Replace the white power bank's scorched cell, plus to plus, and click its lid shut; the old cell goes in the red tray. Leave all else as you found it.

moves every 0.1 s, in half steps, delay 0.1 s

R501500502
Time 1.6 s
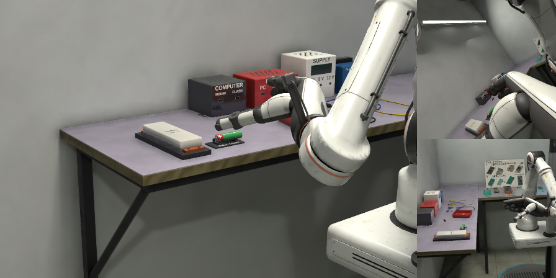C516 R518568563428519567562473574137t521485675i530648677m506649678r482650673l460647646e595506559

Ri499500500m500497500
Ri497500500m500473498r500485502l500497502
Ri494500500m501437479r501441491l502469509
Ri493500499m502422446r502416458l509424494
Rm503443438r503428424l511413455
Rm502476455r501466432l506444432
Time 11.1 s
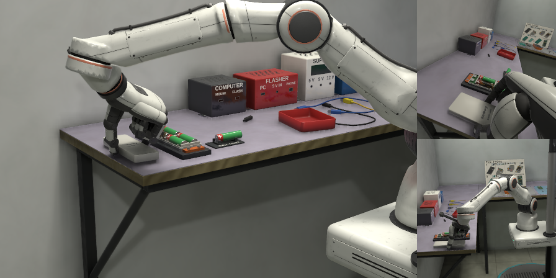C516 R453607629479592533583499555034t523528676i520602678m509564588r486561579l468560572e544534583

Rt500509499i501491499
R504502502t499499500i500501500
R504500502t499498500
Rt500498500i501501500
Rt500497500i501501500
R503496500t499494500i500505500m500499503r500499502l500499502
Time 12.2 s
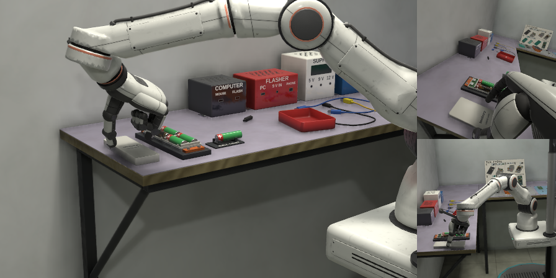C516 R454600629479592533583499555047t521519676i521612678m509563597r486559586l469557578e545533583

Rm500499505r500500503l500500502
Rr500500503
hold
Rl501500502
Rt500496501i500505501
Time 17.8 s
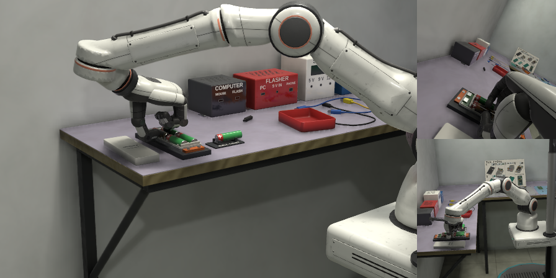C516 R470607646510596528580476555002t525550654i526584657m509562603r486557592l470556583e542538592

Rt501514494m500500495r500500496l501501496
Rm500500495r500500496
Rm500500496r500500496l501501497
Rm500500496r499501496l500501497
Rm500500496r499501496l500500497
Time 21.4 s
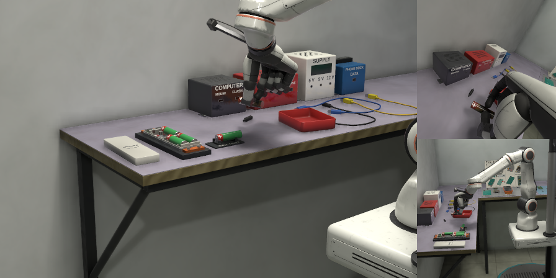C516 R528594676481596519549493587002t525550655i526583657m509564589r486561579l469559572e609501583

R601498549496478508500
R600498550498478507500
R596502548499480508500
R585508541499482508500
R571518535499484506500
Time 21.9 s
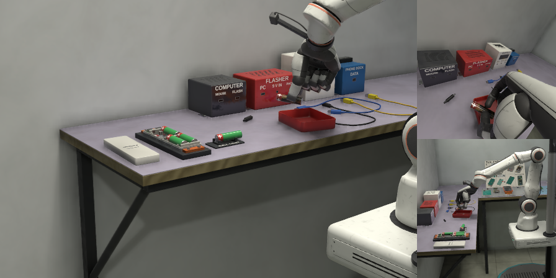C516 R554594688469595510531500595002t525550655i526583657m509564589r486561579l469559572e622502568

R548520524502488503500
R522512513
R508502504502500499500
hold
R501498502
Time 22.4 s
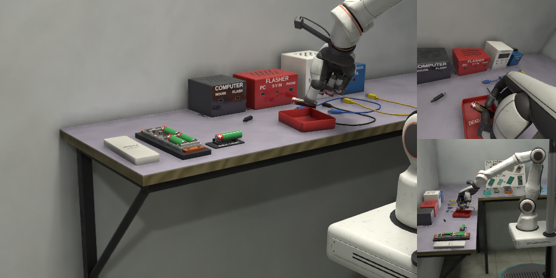C516 R562597692466594508523500597002t525550655i526583657m509564589r486561579l469559572e620503566

R501504504498502497500
R500514510493502490500
R500528513489500486500
R500540510486500485500
R499546506488500487500
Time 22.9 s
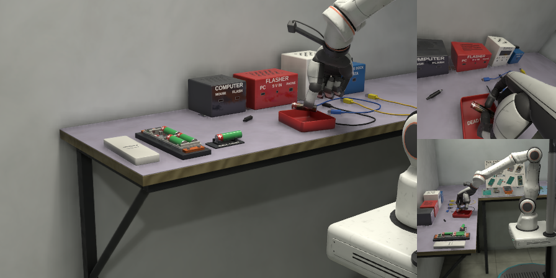C516 R562602694474596502524504597002t525550655i526583657m509564589r486561579l469559572e618502571

R500542503
R502528499
R500512497
hold
hold
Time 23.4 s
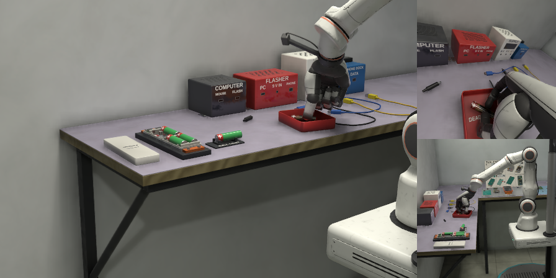C516 R562609695478598499525507597003t525549655i526583656m509564589r486561579l469559572e614501579

R502506499t501511495i501492497
R502504499t500504498i500497499
Rt500499500i500501500
hold
R500502497t500498500i500502500
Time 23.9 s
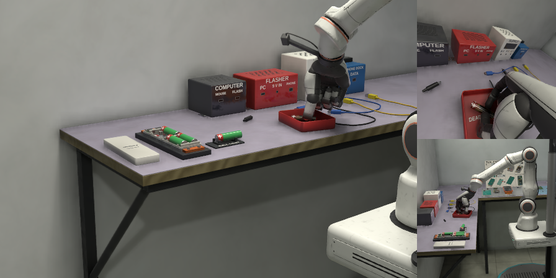C516 R562609695478598499525507597003t525549655i526583656m509564589r486561579l469559572e614501579

R502494499t500497500i500503500
R502470499t500495500i499505500
R498444497m500499506r500498505l501498504
R477430482500494500500m500499508l500498504
R455438463498486501500m500499508r500497510l501497508
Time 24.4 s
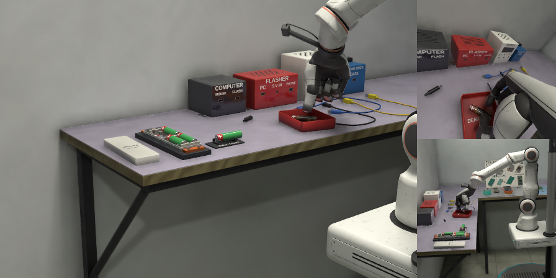C516 R561602694478598499524507597011t525544655i525588656m509563592r486560582l469558574e616501576

R436460448500478503500i500501501m500500508l500499505
R425484439498472504500m500500503r500500505l500500505
R418498434498468504500m500500503r500500503l500500502
R418498434499468506500m500500503r500500503l501500502
R417500432498468507500l501500502
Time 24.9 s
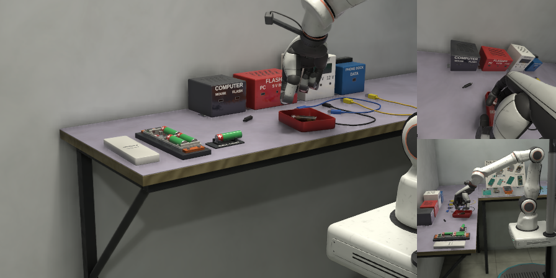C516 R543595678478597494501507600012t525543655i525590657m509562601r486558591l469557582e621502570

R418500434496470505500m500500503r500499502l501500502
R418500434496470505500m500500502l500499502
R418502434498468507500m500500502
R418508434498468507500r500500501
R423514437498470507500l501500500
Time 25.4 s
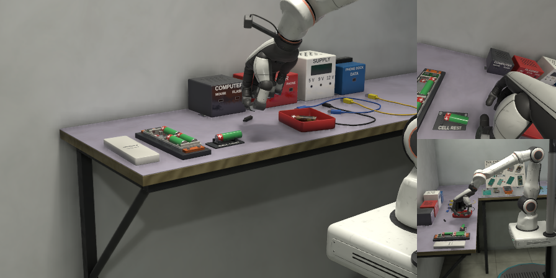C516 R520595660477597487473507596012t525543655i525590657m509562605r486557593l469555584e623502572

R441528451496474505500
R462538469496480505500
R481528484498488504500
hold
R502500499
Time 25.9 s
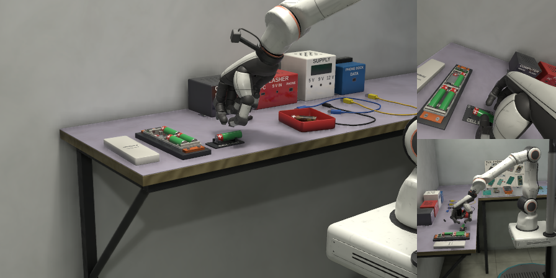C516 R509601650479596482456507590012t525543655i525590657m509562605r486557594l470556584e619501577

hold
R500502500
R500514503
R501526504500502503500
R502528503
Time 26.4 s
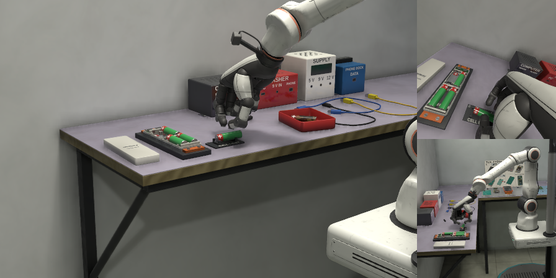C516 R508603650478596482456507590012t525543655i525590657m509562605r486557594l470556584e618501577

R503522500
R503512500
R501504502500500500500
hold
R502498499
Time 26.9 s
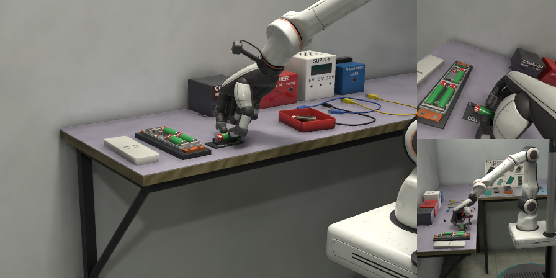C516 R508608651477595481457507590012t525543655i525590657m509562605r486557594l470556584e616501579

Rt499503500i500497500
Rt499505500i500495500
R501502502i501494500
Rt500504500i501494500
Ri501494500
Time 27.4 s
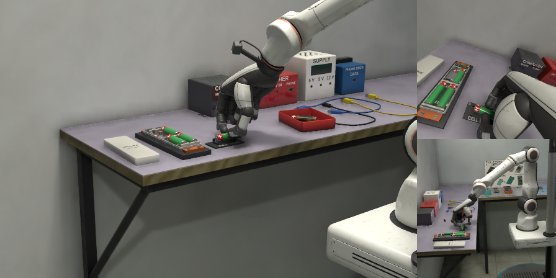C516 R509608651477596482457507590005t524548655i525585657m509562605r486557594l470556584e616501579

Rt500503500i500494500
Rt500499499i500499499
Rt501503497i501495497m500500498r500500498l500500499
Rt502508495i502492494m500499495r500500496l500500496
Rt502511495i502489494r500500496l501500496
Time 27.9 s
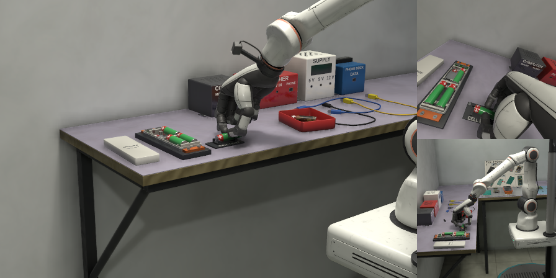C516 R509608651477595482457507590003t524548655i526581657m509562604r486557593l470556584e616501579

Rm500500495r500500496l501501496
R502494499t501512495i502488494m500500495r500500496l501501496
R500472500502506499500r500500496
R497452500503512500500m500500496r500501496l500501497
R490450497506522501500m500500496r499501496l500501497
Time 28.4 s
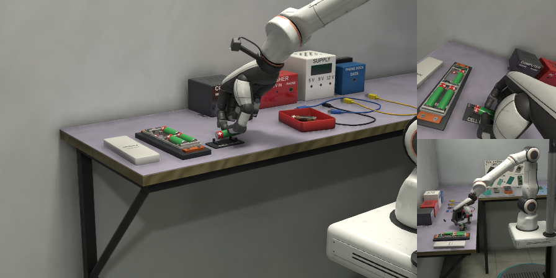C516 R508604651476596483460506591002t524548655i526581657m509562596r487557586l470557578e617501578

R485464496508528501500
R476472498510534500500m500500496r499501496l500501497
R470480497510536500500
R462486496511536502500m500501497l500501498
R459492495511536502500t502513494m500502498r500502498
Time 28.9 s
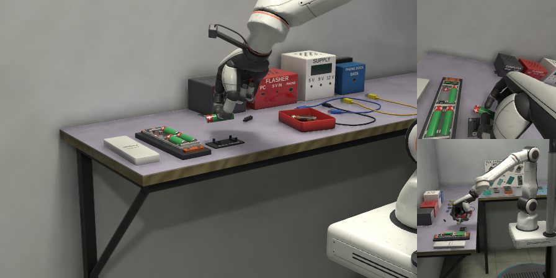C516 R502596650472596497488499599003t524548655i526581657m509562591r486558581l469559573e618501579

R459494495511538502500
R459498495511538502500
R459500495511536502500r500502499
R459502495510536500500
R459500495508536501500
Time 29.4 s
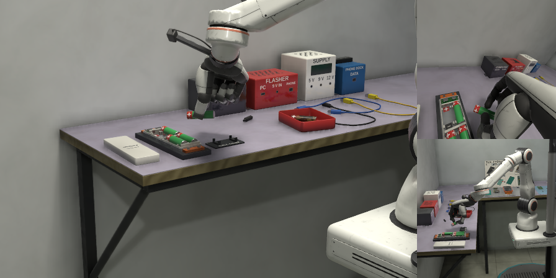C516 R491595650473595517523489597003t524548655i526581657m509564589r486560580l469559573e602502584

R458502494510536503500
R459502495510536503500
R459500495510536500500
R458500497510538500500
R458504497510538503500
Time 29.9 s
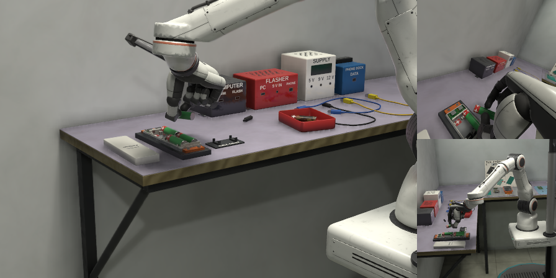C516 R480595650480592534555482581003t524548655i526581657m509564589r486561579l469559573e578508586

R459506498510536503500
R460508497510536503500
R466514498508532501500
R476518498506526501500
R488514501504516502500
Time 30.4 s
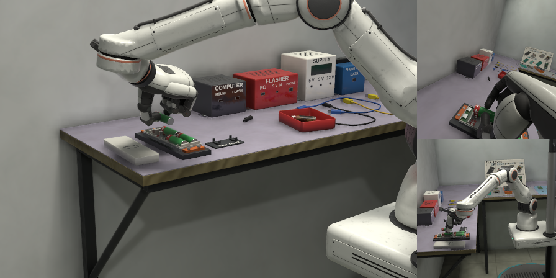C516 R470597649492588546579477557003t524548655i526581657m509564589r486561579l469559573e554524587

R498504501503506500500
hold
hold
R503510500501498502500
R504522499501496502500
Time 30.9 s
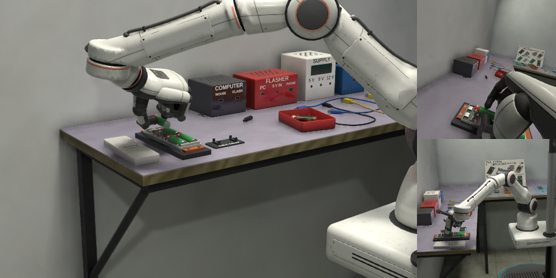C516 R469599650494588548582477553003t524548655i526581657m509564589r486561579l469559573e549529588

R503522498
R503514498
R505508496499500498500
R506504495496500498500
R505504496492500496500
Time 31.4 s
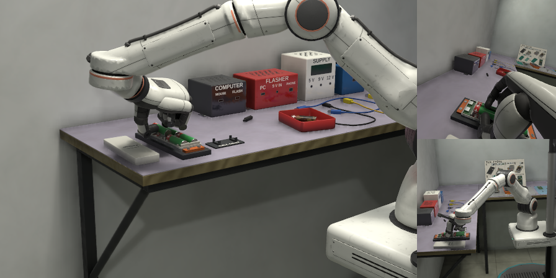C516 R469604649494588548581476554003t524548655i526581657m509564589r486561579l469559573e548529588

R503506500490500493500
R501512502491500494500
R501512502495500496500
hold
R503508500
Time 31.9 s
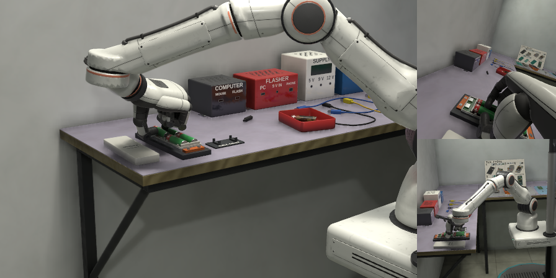C516 R469606649498591542580476556004t525548655i526581657m509564589r486561579l469559573e547531589

R504508502
hold
Rt500510496i501492496
R504500502t500503499i500497499
R502494503t500499500i500501500
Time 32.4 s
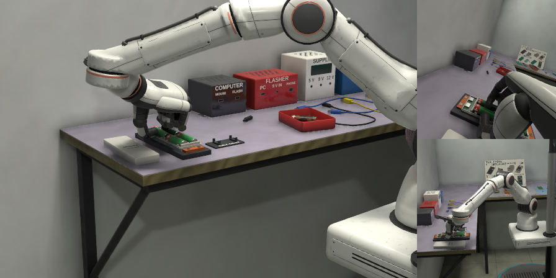C516 R469606649498591542580477556004t525548655i526581657m509564589r486561579l469559573e547531589

R502492503t500498500
R501490502t500498500i500503500
R503490500t501497500i500503500
R503490500t500499500i499504500m500499505r500498503l500499502
R502484499t500501500m500499508r500499505l501496504
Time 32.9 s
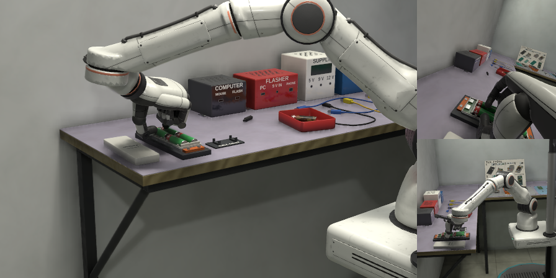C516 R469605649498591542580476556008t525545655i526584657m509564589r486561579l469559573e547531589

R503476500499502498500m500499508r500495507l501497507
R509478506m499500509r500498508l501499504
R517488512m499500503r500500506l501500503
R517502510m500500503r500501505l501500502
R511512504m500500503r500500503l500500502
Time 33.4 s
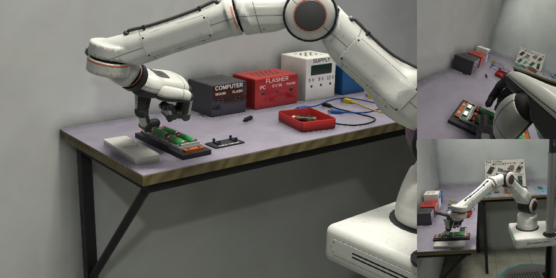C516 R471601651499591541580476555007t525546655i525587657m509562600r486558590l470556579e548530590

R506520501r499500503l500500502
R503522500m500500503r499500502l500500503
R504528499m500500503r500500502
R506536501t498499502l501500502
R507532502l501500502
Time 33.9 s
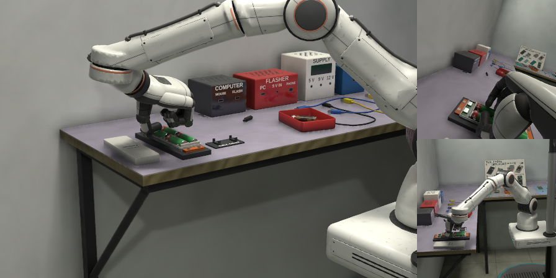C516 R471605650498591542580477555003t527550651i525587657m509562604r486557594l469556583e548530590

R508524504t495496505
R509504506t494494507
R510480503498502497500t494493507
R510458490496500505500t494493506
R508442471496500515500t496495503
